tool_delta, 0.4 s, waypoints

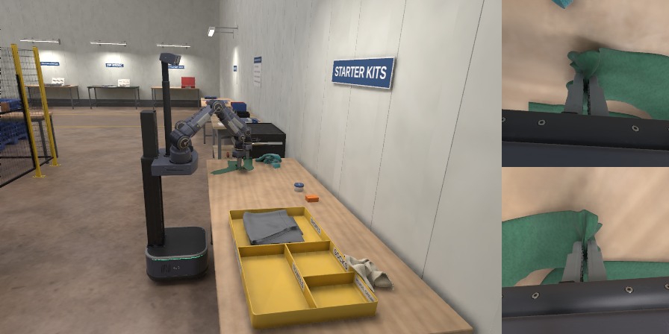R -72 717 2311, 0 100 0, -67 0 -74, 5. L -11 718 2534, 0 100 0, 24 0 -97, 5. Base. Camera 1594, 1 30 95, 100 -2 0

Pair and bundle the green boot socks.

R421571484500500507495 L413483484500500508501 B500500500
